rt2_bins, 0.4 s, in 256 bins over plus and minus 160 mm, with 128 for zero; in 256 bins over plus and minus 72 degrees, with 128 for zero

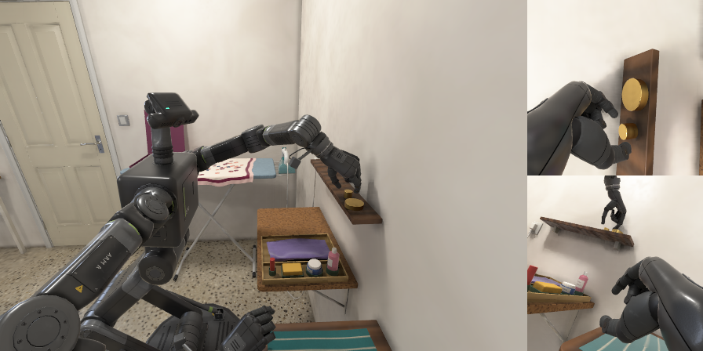R 346 -347 79, 59 64 -49, 49 19 85, 21, tips 15 22 124, 15 72 125, 6 43 74, -10 40 66, -21 39 60. L 612 -117 338, 36 35 -86, -70 71 -1, 25, tips 15 -19 124, 15 -74 125, 6 -43 74, -10 -40 66, -21 -39 60. Base. Camera 339 -771 643, 2 93 -36, 100 -3 -2

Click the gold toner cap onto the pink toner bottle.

0 128 128 128 128 128 128 200 128 128 128 128 128 128 128 128 128 128 128 128 128 128 128 133 133 115 128 128 128 189 128 128 128 128 128 128 128 128 128 128 128 128 128 128 128 128 128 128
